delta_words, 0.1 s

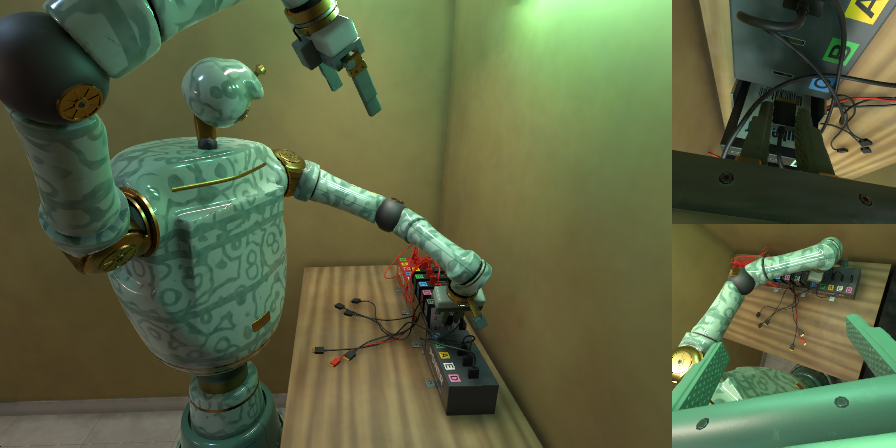R 25 9 627, 40 78 49, 46 29 -84, 110. L 281 564 830, 0 88 47, -100 1 -2, 21. Base. Camera 700, -1 34 94, 100 2 0

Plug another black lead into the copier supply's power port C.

R right 0 L right 10 down 4 near 11 tipaway 0 close 21 B500500500
